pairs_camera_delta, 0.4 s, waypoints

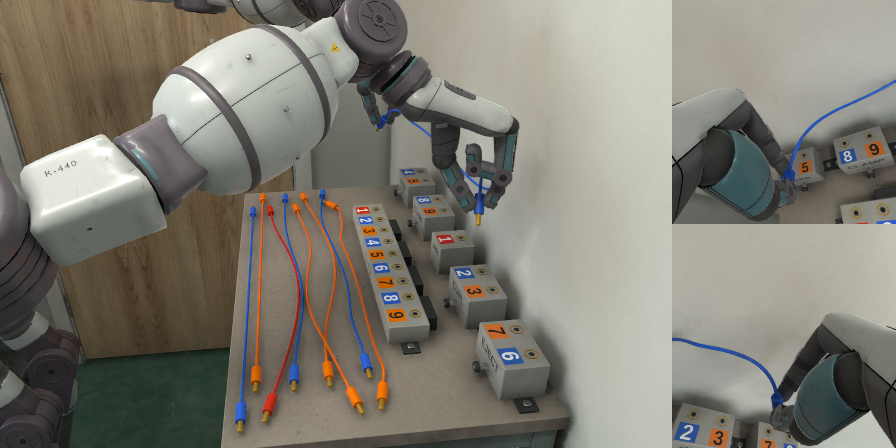R 185 -35 723, 18 89 42, 97 -9 -23, 0, tips 21 44 153, 25 72 154, 9 56 78. L 84 -203 1039, -3 84 54, -91 20 -36, 0, tips 22 -47 152, 24 -74 156, 9 -56 78. Camera 1372, -2 -88 -47

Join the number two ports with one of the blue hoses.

R: position x=+14 y=+0 z=+24 rotation rx=+17.0 ry=+2.6 rz=-4.5 thumb thumb_x=+2 thumb_y=+7 thumb_z=-2 index index_x=+1 index_y=-6 index_z=-2 middle middle_x=+0 middle_y=+0 middle_z=+1 | L: position x=-5 y=+22 z=-11 rotation rx=-16.3 ry=-0.1 rz=-6.8 grip=+1 thumb thumb_x=+1 thumb_y=-6 thumb_z=-2 index index_x=+1 index_y=+6 index_z=-2 middle middle_x=+0 middle_y=+0 middle_z=+0
